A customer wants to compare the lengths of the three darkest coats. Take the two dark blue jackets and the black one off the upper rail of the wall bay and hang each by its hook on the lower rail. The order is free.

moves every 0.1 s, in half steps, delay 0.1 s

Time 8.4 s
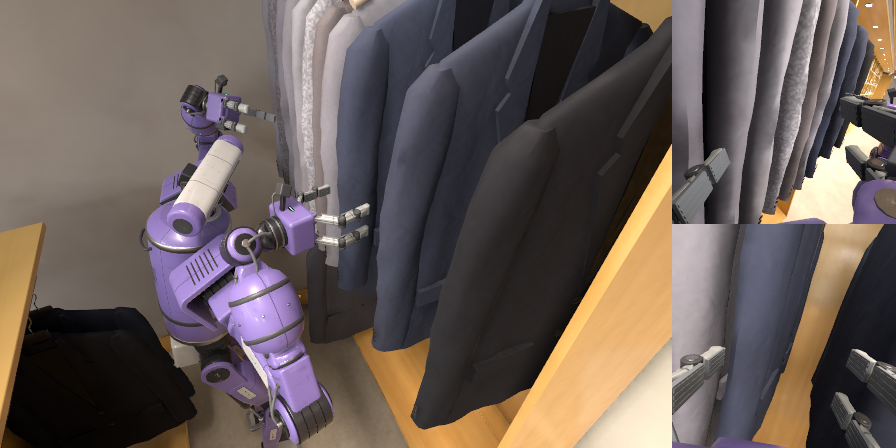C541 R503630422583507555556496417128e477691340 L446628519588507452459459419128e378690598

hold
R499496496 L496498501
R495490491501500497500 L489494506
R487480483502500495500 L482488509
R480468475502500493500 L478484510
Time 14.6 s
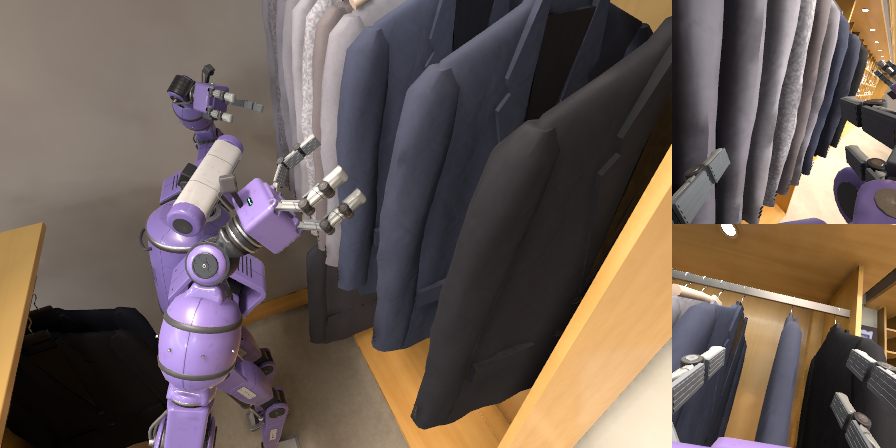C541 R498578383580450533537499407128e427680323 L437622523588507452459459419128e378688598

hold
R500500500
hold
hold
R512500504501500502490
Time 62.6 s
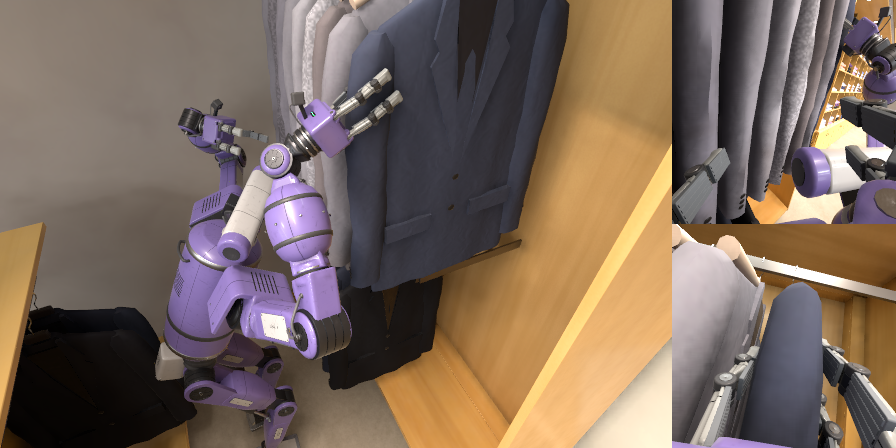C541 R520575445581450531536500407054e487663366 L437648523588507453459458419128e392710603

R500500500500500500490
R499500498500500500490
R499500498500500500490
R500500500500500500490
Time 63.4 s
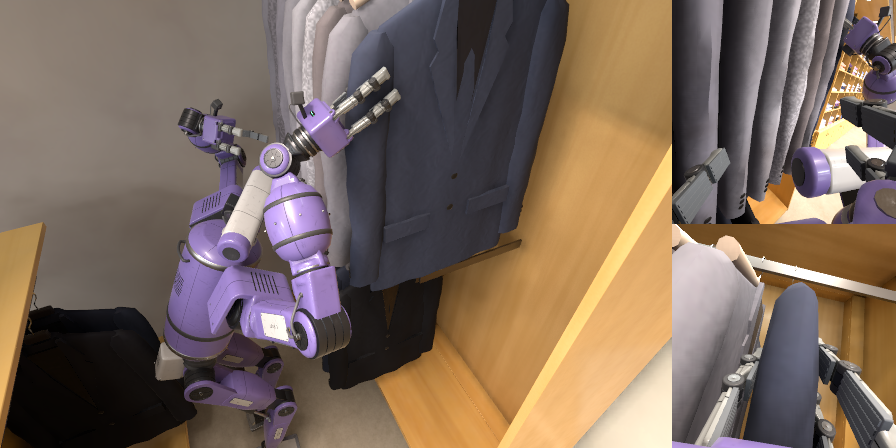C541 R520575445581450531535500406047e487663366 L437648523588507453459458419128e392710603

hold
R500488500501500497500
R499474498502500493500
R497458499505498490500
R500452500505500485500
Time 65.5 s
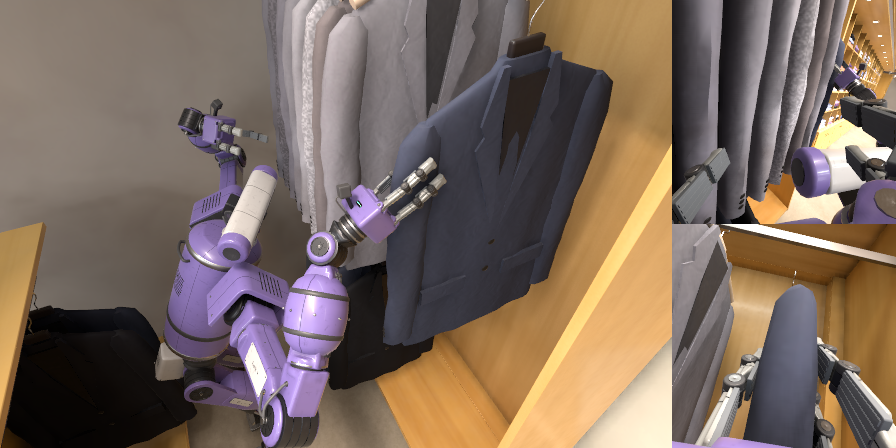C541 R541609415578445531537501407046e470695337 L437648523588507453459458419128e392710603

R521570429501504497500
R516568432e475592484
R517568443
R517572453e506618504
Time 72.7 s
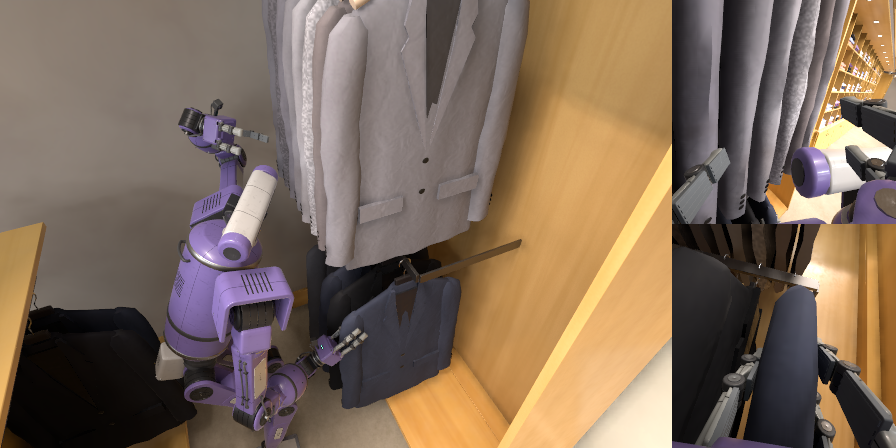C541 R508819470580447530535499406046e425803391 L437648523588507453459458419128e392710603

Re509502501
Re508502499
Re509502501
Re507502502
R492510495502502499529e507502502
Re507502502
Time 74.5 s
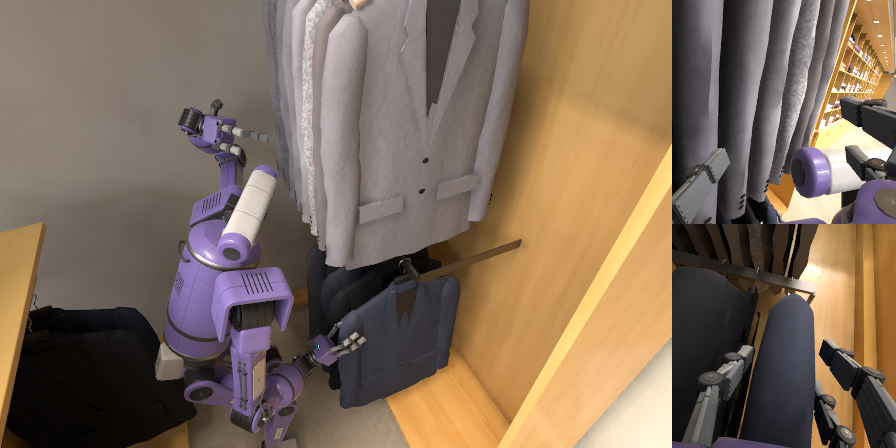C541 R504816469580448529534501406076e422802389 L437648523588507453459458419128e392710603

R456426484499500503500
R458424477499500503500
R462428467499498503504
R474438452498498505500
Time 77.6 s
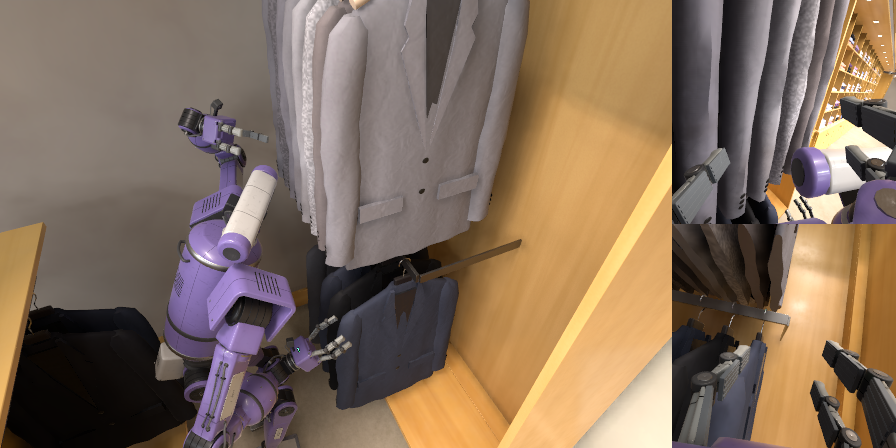C541 R492786446585458532536500407083e404777358 L437648523588507453459458419128e392710603

done
